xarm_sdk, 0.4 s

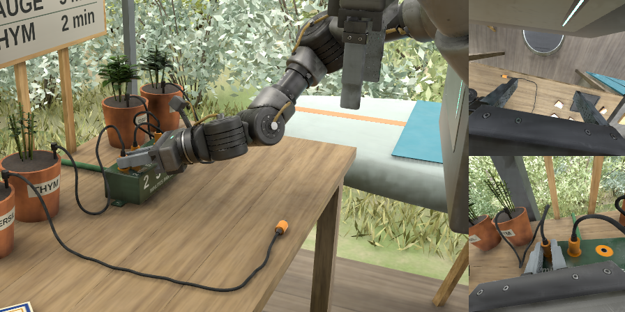R 691 -249 78, 95 8 -30, 8 -100 -1, 16. L 239 64 361, 1 0 -100, 12 99 0, 110. Camera 203 788 562, 23 -89 -39, -97 -26 2
right.set_servo_cartesian([691.4, -248.7, 77.9, -178.9, -72.3, 3.6])
right.set_gripper_position(127)
left.set_servo_cartesian([238.8, 64.3, 360.8, 180.0, 0.3, 173.0])
left.set_gripper_position(850)

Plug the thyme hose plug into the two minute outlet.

right.set_servo_cartesian([691.3, -247.8, 77.1, -179.6, -70.1, 4.7])
right.set_gripper_position(0)
left.set_servo_cartesian([243.0, 63.6, 360.2, 180.0, 0.1, 173.0])
